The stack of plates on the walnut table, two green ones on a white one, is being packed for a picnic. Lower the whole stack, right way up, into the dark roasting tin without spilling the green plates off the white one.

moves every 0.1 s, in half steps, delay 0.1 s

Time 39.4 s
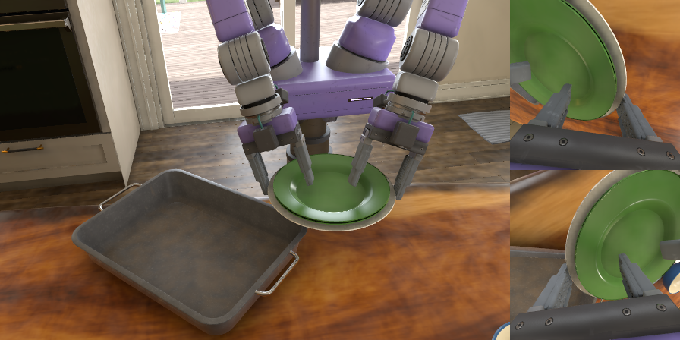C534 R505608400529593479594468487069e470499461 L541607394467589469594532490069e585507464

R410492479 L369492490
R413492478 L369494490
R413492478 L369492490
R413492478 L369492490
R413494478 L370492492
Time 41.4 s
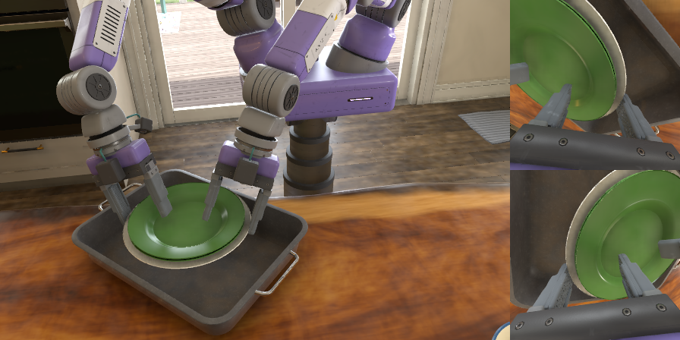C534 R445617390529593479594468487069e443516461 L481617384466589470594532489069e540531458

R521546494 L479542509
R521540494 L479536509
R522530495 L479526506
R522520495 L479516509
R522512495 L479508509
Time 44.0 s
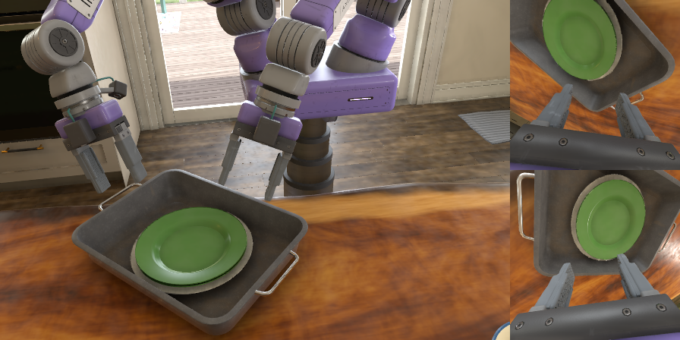C534 R437597391531593478593466487066e442510467 L489597384463588470593534488066e549518460

R500500500
hold
hold
R503502503499496502500 L503498500
R509502505499492504500 L505496497
R516504511499486507500 L510494495
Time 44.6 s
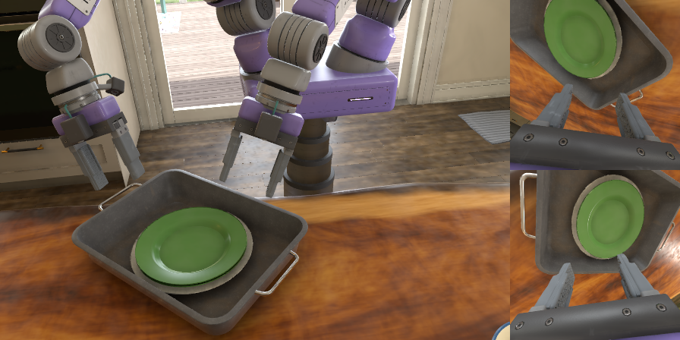C534 R437597391531593479593466488066e442510468 L490596384464588470593534488066e550518460

R524504518499482510496 L512490495500500500505
R530508523500476513500 L516488493
R535508524498472514491 L518486492500500500510
R536510526500470516500 L521486491
R538510527498470517487 L521486491500500500514
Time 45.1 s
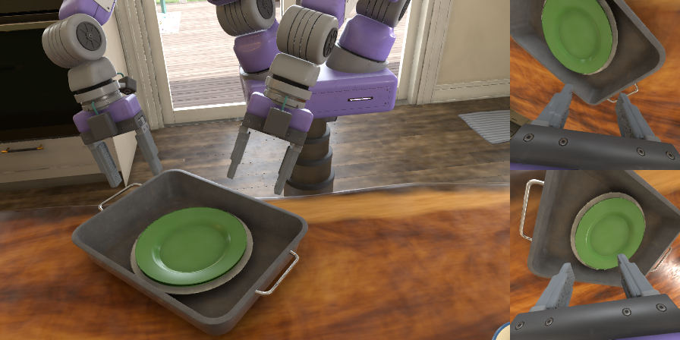C534 R444598396525595483597476507066e445505469 L493593382464588470593534488066e552517460

R536512528498470517500 L521488491
R538510527498470514483 L519488490500500500504
R538512527500468516500 L518488492
R538514527498468517493 L518488492500500500505
R538514527498470517500 L521490491
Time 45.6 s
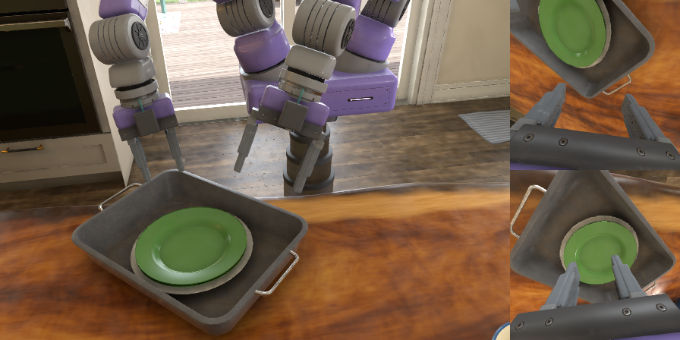C534 R454601403515598487593490534049e451500472 L498590380464588470593534488084e556516459

R538514527500470516496 L522490490500500500505
R538516527498470514500 L522492490
R538518527498470514500 L521492491
R539520528498470517500 L521494491
R540522527498470517500 L522496490
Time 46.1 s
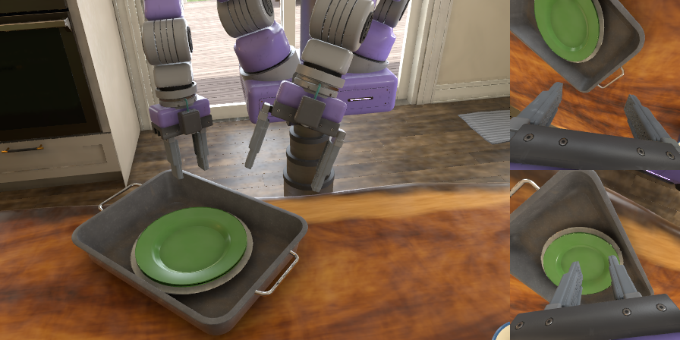C534 R464605411504599488580504559041e457496472 L504587378464588470593534487094e559515459

R540526527500472516500e525498490 L522500490
R537528524500474513500e526500485 L519502490
R531528522500476513500e530500483 L516504493
R527526518499482510500 L514506493
R520524514499488507500 L510508495
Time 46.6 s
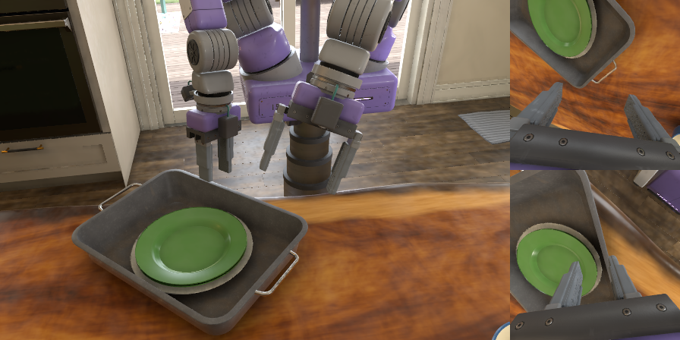C534 R474612417493599486561515577041e464495469 L509587375464588470593534488094e562516458

R512518510499492504500 L505508497
hold
hold
hold
R500510497
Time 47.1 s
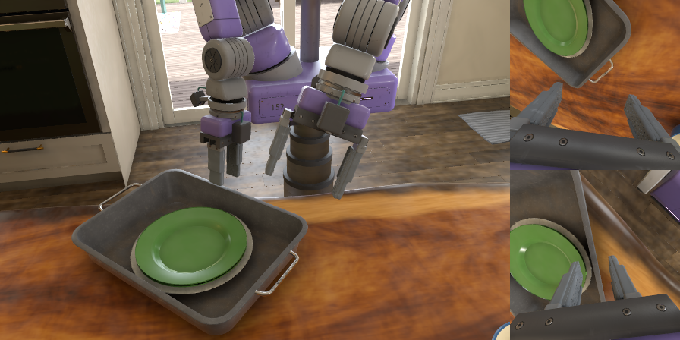C534 R477616420490598485555518581041e468495467 L511588374464588470593534488094e563517457

R498522496 L501500498
R497532495 L501500498
R497538495500500500488
R497534495
R497524497
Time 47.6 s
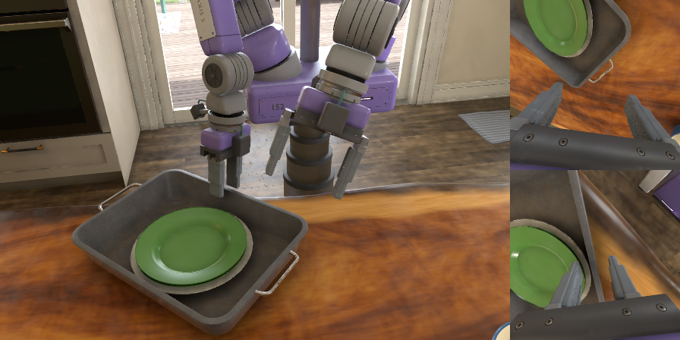C534 R476623418490598486556517581041e470499462 L511588374464588470593534488094e563517457

R498512499
hold
hold
R500498500502500501471
hold
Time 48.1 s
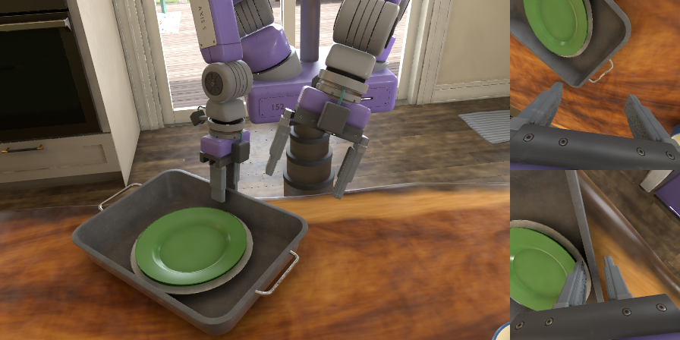C534 R476625418490598485556517581023e471501459 L511588374464588470593534488094e563517457

R500500500500500500500
hold
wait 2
R500500494500500500506
R496500486
R491498474
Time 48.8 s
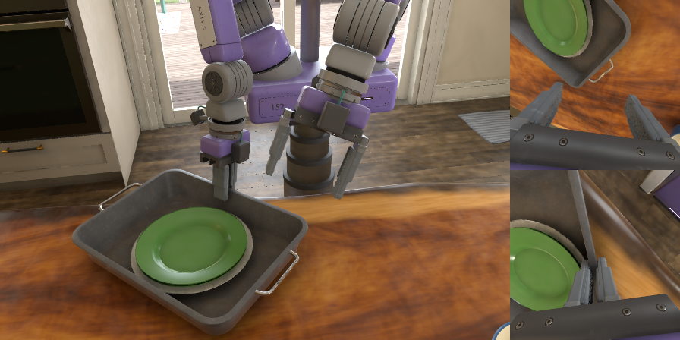C534 R476625418490599486555517581011e471501459 L511588374464588470593534488094e563517457

R485498456
R480498443
R477496435
R475496428
R473496424
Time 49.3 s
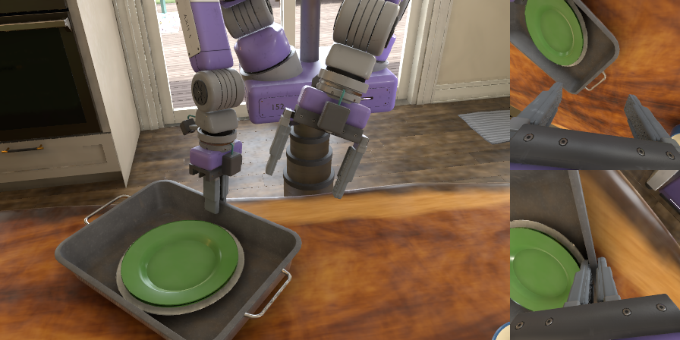C534 R472625406490599487556517582011e466506456 L511588374464588470593534488094e563517457

R473496424
R473496424
R473496424
R473496424
R473498427
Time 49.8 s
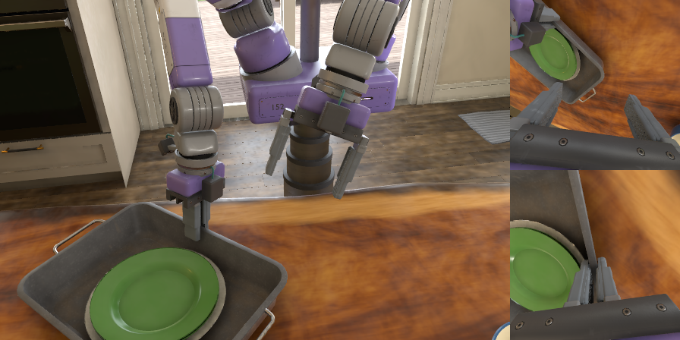C534 R465625388490599487556516582011e462516451 L511588374464588470593534488094e563517457

R475498431497498500500
R480498441
R483498452
R489498467
R493498478497500500530
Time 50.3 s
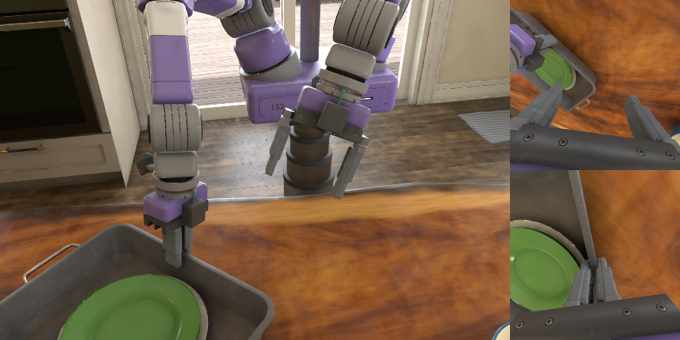C534 R460625373490599487555517582011e461528445 L511588374464588470593534488094e563517457

R496498486
hold
hold
hold
R500500500
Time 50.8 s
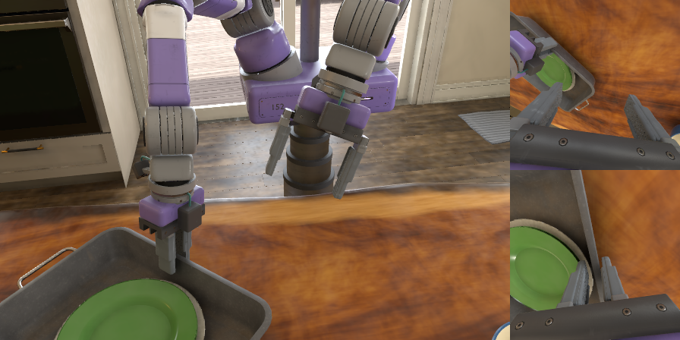C534 R459625371490598486555517582030e461530444 L511588374464588470593534488094e563517457

hold
hold
hold
hold
R502486501
R503470505
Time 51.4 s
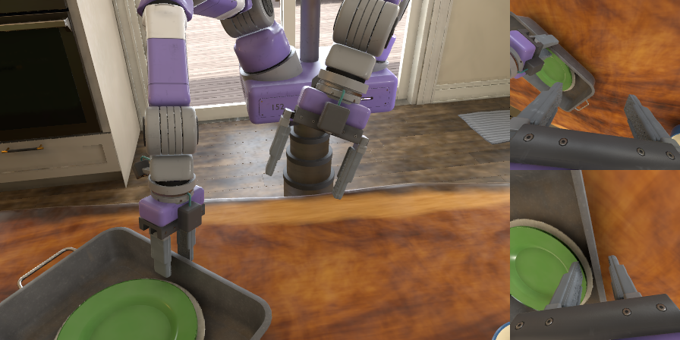C534 R459625371490598486555518582041e461530444 L511588374464588470593534488094e563517457

R506450508
R508436509500500500529
R508426509
R507428511501500498540
R505444510501500498540
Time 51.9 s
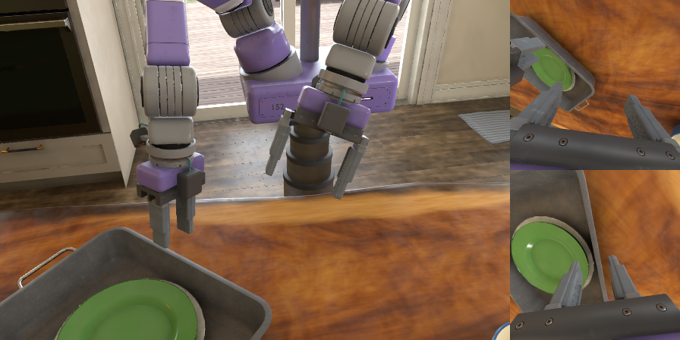C534 R461609373490598485555518582045e461520448 L511588374464588470593534488094e563517457

R505464507500500500540
R503482503500500500527
hold
hold
hold
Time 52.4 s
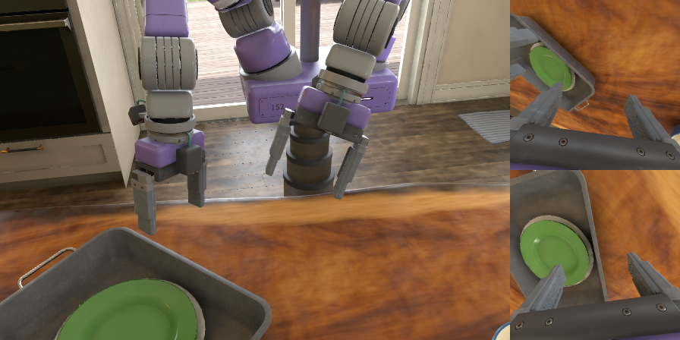C534 R461602374490598485555517582094e461515452 L511588374464588470593534488094e563517457

hold
hold
hold
hold
hold
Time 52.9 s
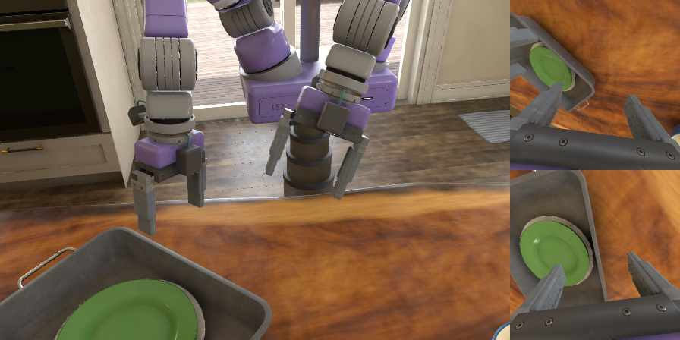C534 R461602374490598486555517582094e461515451 L511588374464588470593534488094e563517457

hold
hold
hold
hold
hold
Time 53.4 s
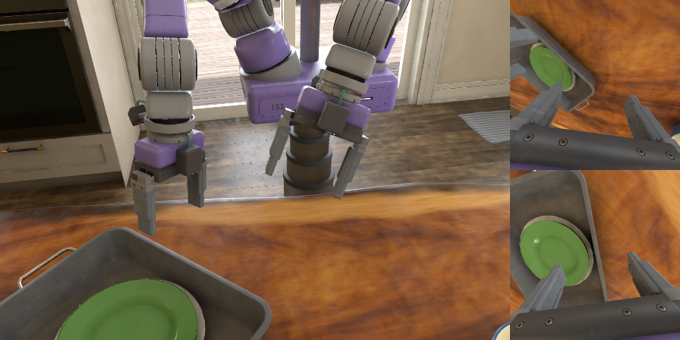C534 R461602374490598486555517582094e461515451 L511588374464588470593534488094e563517457

done
